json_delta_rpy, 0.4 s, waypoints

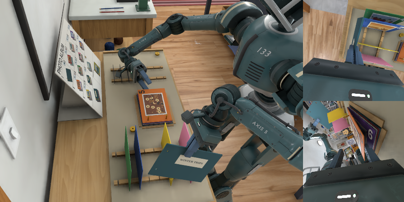R 445 -203 76, -35 91 -25, -1 -27 -96, 63. L 447 283 235, 39 9 -92, -9 -99 -14, 3. Base. Camera 698 691 884, -21 -69 -70, -97 25 5

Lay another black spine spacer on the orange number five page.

{"right": {"position": {"x": -4.6, "y": -46.9, "z": 35.8}, "rotation": {"roll": -4.5, "pitch": -6.2, "yaw": 5.8}, "grip": 0.17}, "left": {"position": {"x": -0.1, "y": -0.2, "z": 0.4}, "grip": 0.00}}
